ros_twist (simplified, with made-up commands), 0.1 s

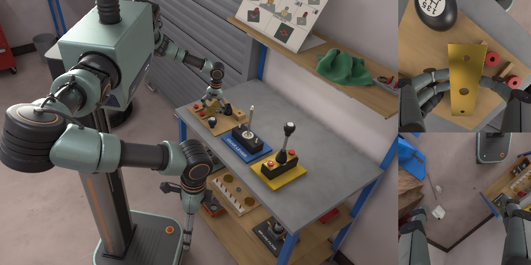R 394 -407 381, 0 0 -100, 0 100 0, 126, tips 0 -75 146, 12 74 147, -12 74 147. L 310 484 39, -4 -8 -100, -97 23 2, 42, tips 0 30 130, 12 -29 130, -12 -29 130. Base. Camera 495 -892 1152, -13 72 -68, 98 20 2

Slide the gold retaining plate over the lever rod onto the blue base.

right_twist: {linear: {x: 0.000, y: 0.000, z: 0.000}, angular: {x: 0.00, y: 0.00, z: 0.00}}
right_gripper: {position: 0.126}
right_thumb: {thumb_x: 0.000, thumb_y: 0.000, thumb_z: 0.000}
right_index: {index_x: 0.000, index_y: 0.000, index_z: 0.000}
right_middle: {middle_x: 0.000, middle_y: 0.000, middle_z: 0.000}
left_twist: {linear: {x: -0.006, y: 0.001, z: 0.003}, angular: {x: 0.00, y: 0.00, z: 0.00}}
left_gripper: {position: 0.027}
left_thumb: {thumb_x: 0.000, thumb_y: 0.000, thumb_z: 0.000}
left_index: {index_x: 0.000, index_y: 0.000, index_z: 0.000}
left_middle: {middle_x: 0.000, middle_y: 0.000, middle_z: 0.000}
cmd_vel: {linear: {x: 0.000, y: 0.000}, angular: {z: 0.00}}
